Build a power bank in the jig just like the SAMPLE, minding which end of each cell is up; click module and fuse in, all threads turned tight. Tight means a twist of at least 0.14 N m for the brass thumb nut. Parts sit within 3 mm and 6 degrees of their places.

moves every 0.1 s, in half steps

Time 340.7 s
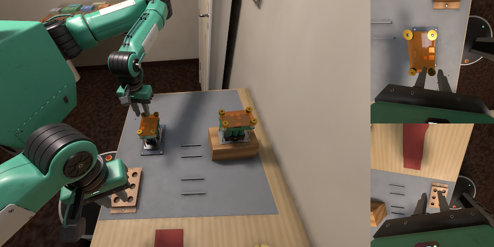C548 R451607287500600500406500465027e395553213 L450620371501600500401502517027e469552462

L498484501500492500500
L498472501500482500500
L498468494500456500500e499476493
L499470486500432500500e503474482
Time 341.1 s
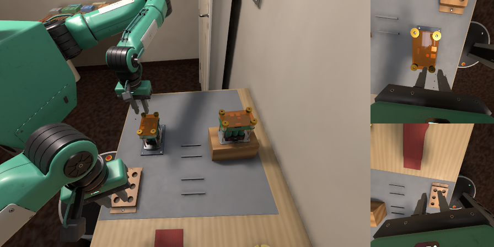C548 R451607287500600500406500465027e395553213 L450615371501600500400501499027e468549461

L498476478500420500500e507480474
L499482473498418501500e508482468
L499486470498418501500
L499488470500418500500
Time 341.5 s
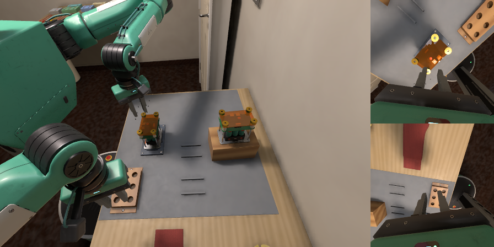C548 R451607287500600500406500465027e395553213 L450611365501600500419501441027e470544455

L498492468500418500500
L499494467500418500500e509486464
L498496468500418500500e508484465
L498498468499418498500e506486467
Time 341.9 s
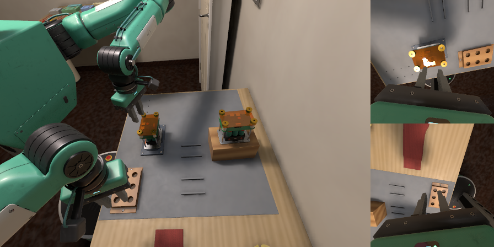C548 R451607287500600500406500465027e395553213 L450610358500600501469501405027e472541447

L498502468497420500500e505488468
L499506470498420501500
L500510474500422500500
L499514480499430498500
